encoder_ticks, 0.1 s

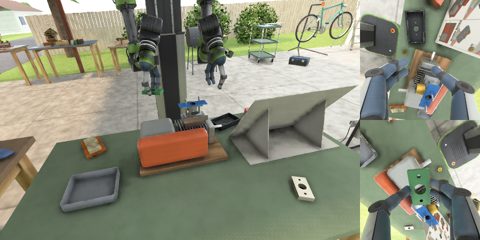R joints -14 9 119 -25 -96 -149, 524 -156 269, 0 1 -100, -89 46 1, 35, tips 0 -26 145, 12 26 146, -12 26 146. L joints -17 7 120 -18 -90 -157, 514 122 256, 0 0 -100, 98 21 0, 46, tips 0 32 145, 12 -31 146, -12 -31 146. Torso joints 672. Base. Camera 1222 -173 532, -84 15 -52, 21 98 -6
1888,2156,3402,1766,958,358,35,0,-26,145,12,26,146,-12,26,146,1850,2125,3412,1838,1021,263,46,0,32,145,12,-31,146,-12,-31,146,672,0,0,2048

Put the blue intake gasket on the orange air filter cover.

1971,2094,3436,1741,966,405,20,0,-11,140,12,13,143,-12,12,143,1790,2217,3332,1839,1010,257,48,0,33,145,12,-32,146,-12,-32,147,672,0,0,2048
